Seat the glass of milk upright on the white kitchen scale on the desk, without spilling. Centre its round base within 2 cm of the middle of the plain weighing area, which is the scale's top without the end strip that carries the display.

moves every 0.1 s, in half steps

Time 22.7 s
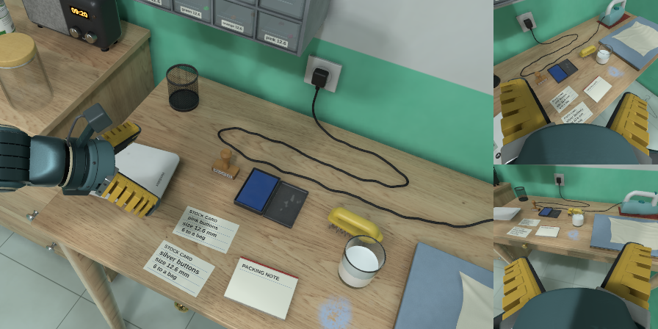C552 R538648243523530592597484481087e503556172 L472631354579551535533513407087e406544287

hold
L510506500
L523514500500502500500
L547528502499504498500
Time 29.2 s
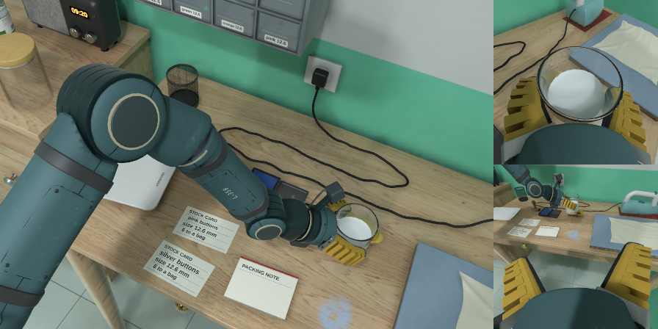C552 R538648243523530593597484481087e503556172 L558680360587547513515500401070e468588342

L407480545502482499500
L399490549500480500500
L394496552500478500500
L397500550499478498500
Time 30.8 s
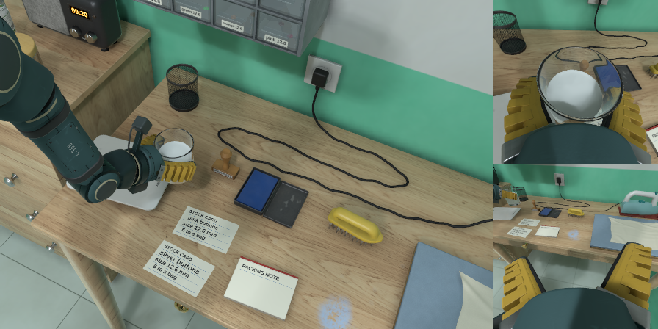C552 R538648243523530593597484481087e503556172 L471678400559547566575499434070e432574344

L395508550501474502500
L402522546500474500500
L413538541500478500500
L439556529500484500500
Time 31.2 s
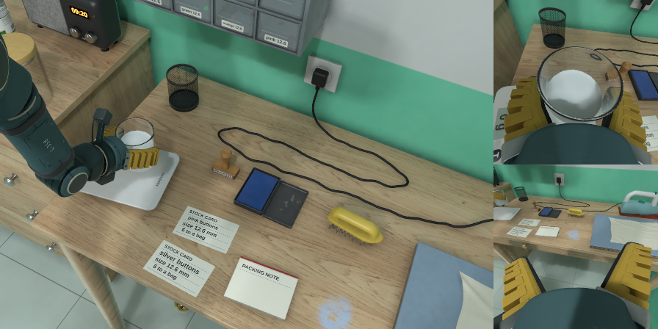C552 R537648243523530593597484481087e503556172 L451682409546547575585500448070e427579347

L459566519500490500500
L483560508
L494548502500498500500e498544524
L502530499
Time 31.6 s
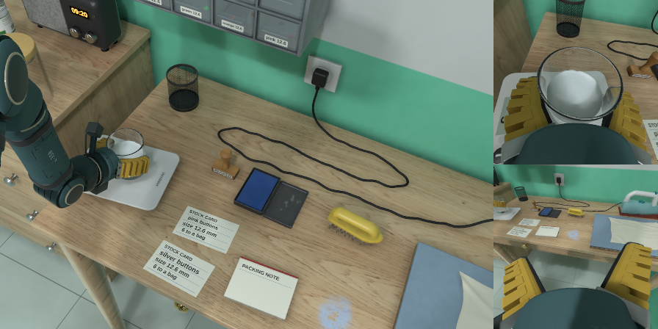C552 R538648243523530592597484481087e503556172 L446695412542547577588500452070e427590354

L500518497
L499508498
hold
hold
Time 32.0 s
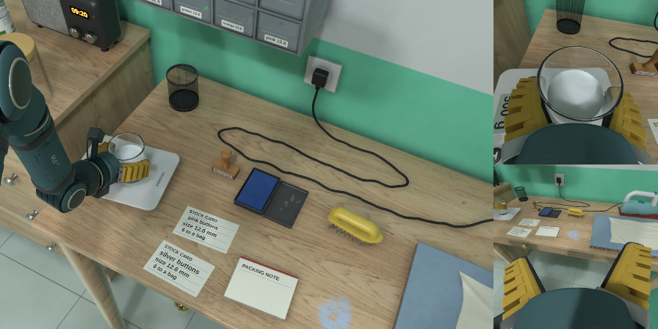C552 R538648243523530593597484481087e503556172 L446697412542547578588500452070e427592355

hold
hold
hold
L500504500500500500513
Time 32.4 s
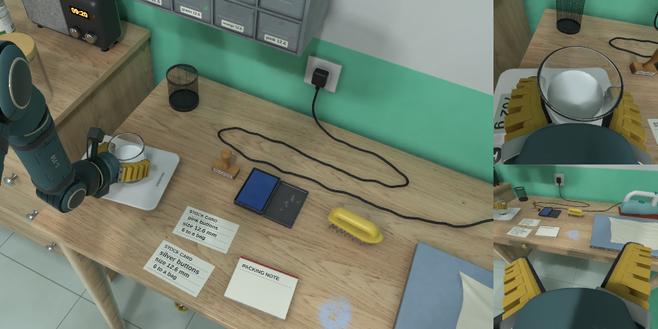C552 R538648243523530593597484481087e503556172 L446697412542547578588500452070e427592355

hold
hold
hold
hold
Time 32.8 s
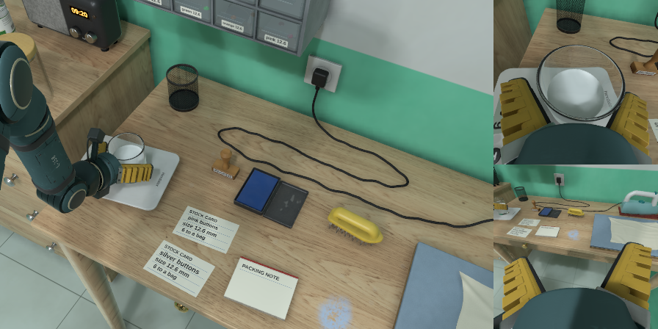C552 R538648243523530592597484481087e503556172 L445698412542547578588500452087e427592355

hold
L497498492
L490492480
L479482463
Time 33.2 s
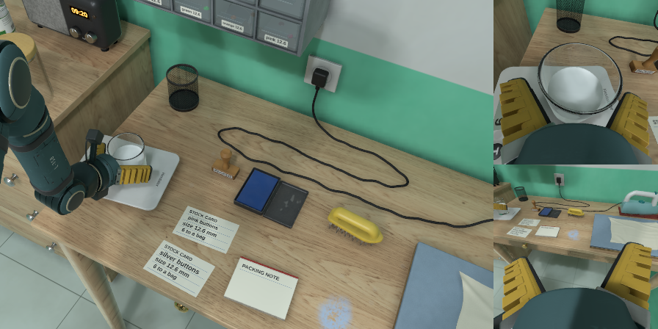C552 R538648243523530592597484481087e503556172 L445697410542547578588500452087e427591355

L470472447
L463460438
L463452435
L467444440
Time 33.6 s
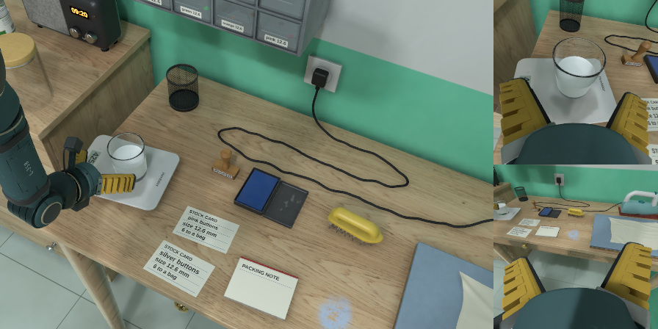C552 R538648243523530593597484481087e503556172 L438689398542547578588500452087e423583350

L469438446
L476444458
L484458472
L491474484
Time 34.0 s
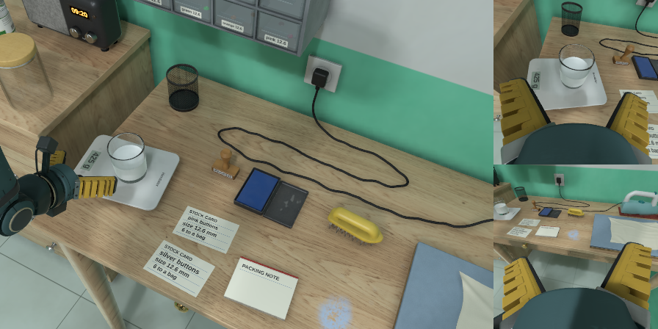C552 R538648243523530593597484481087e503556172 L433678388542547578588500452087e419571341

L497488492
hold
hold
hold
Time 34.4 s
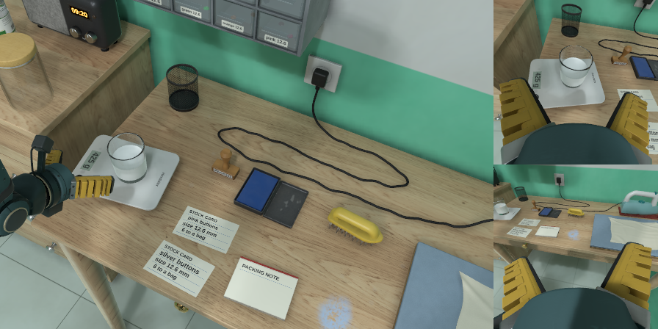C552 R538648243523530593597484481087e503556172 L432676387542547578588500452087e419570340

hold
hold
hold
hold
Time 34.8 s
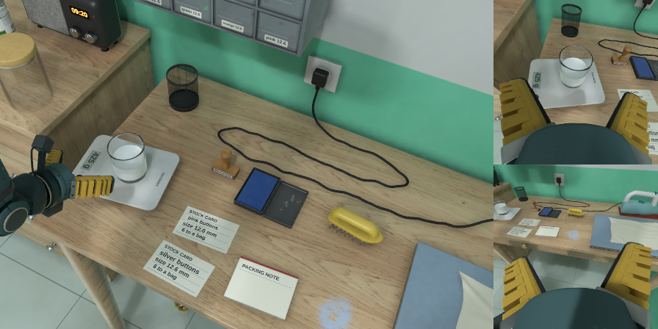C552 R538648243523530593597484481087e503556172 L432676387542547578588500452087e419570340

hold
hold
hold
hold
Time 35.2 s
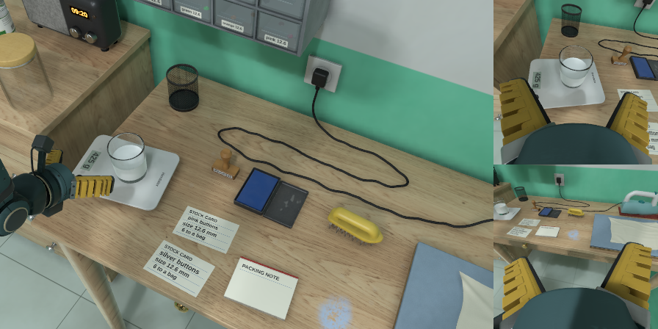C552 R538648243523530593597484481087e503556172 L433676387542547578588500452087e419570340

hold
hold
hold
hold
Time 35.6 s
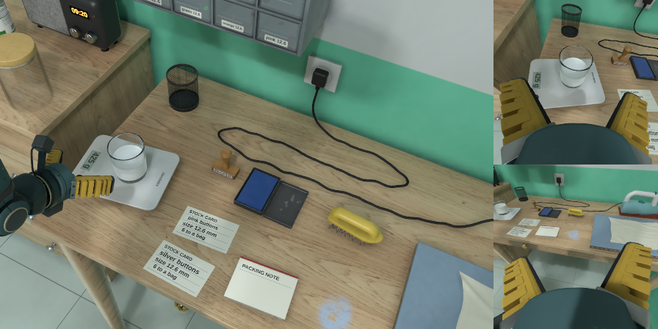C552 R538648243523530593597484481087e503556172 L433676387542547578588500452087e419570340

done
